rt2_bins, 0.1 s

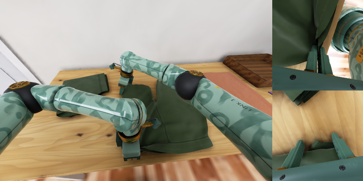R 651 34 800, 5 25 -97, 97 -24 -1, 62. L 301 -3 813, -20 -1 -98, -98 1 20, 4. Base. Head -6 46. Camera 209 -8 1236, 69 -7 -72, -10 -100 0

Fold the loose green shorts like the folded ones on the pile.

0 128 125 127 123 130 129 112 128 128 128 128 128 128 255 128 128 128 128 128
